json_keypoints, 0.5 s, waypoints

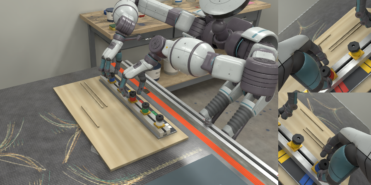R 690 -204 93, 3 -1 -100, 96 28 3, 37, tips 21 29 153, 34 86 154, 9 87 154. L 692 13 90, 2 -1 -100, -97 23 -2, 37, tips 22 -29 153, 33 -86 155, 9 -87 154. Base. Camera 1296 1041 806, -45 -73 -52, -85 52 1
{"right": {"points": [686.4, -202.7, 213.2, 663.0, -211.8, 92.5, 717.5, -195.6, 94.1], "thumb": [21.4, 29.2, 153.0], "index": [34.1, 86.4, 154.2], "middle": [9.3, 86.6, 154.0]}, "left": {"points": [689.4, 14.7, 210.4, 663.9, 19.7, 89.9, 719.4, 6.5, 91.1], "thumb": [21.6, -29.4, 153.1], "index": [33.4, -86.4, 154.8], "middle": [8.7, -87.4, 154.3]}, "base": [0.0, 0.0, 0.000]}

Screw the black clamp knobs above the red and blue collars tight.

{"right": {"points": [689.1, -208.2, 213.3, 675.6, -228.5, 92.4, 707.0, -181.5, 94.3], "thumb": [21.4, 29.6, 153.0], "index": [34.1, 86.5, 154.2], "middle": [9.3, 86.4, 154.0]}, "left": {"points": [689.8, 9.0, 211.4, 670.6, -6.4, 90.5, 714.1, 30.8, 92.5], "thumb": [21.4, -29.6, 153.2], "index": [33.4, -86.4, 154.7], "middle": [8.7, -87.2, 154.2]}, "base": [0.0, -0.2, 0.000]}
